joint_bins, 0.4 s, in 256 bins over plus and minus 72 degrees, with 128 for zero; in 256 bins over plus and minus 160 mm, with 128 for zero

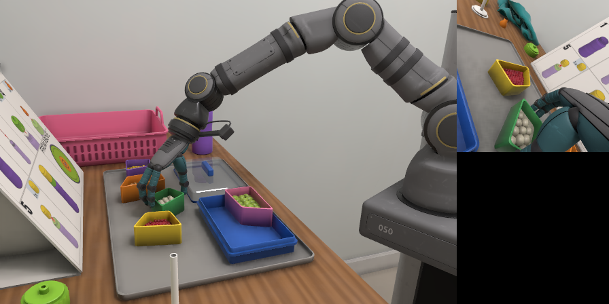R joints 65 42 20 83 27 37 -72, 461 -357 42, 0 0 -100, 100 0 0, 67, tips 13 -1 105, 18 79 106, 3 78 106. Torso joints 489. Base. Camera 851 223 368, -65 -69 -32, -73 69 2

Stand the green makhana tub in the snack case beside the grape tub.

128 128 128 128 128 128 128 175 128 130 128 128 125 128 128 124 128 128 128 128 128
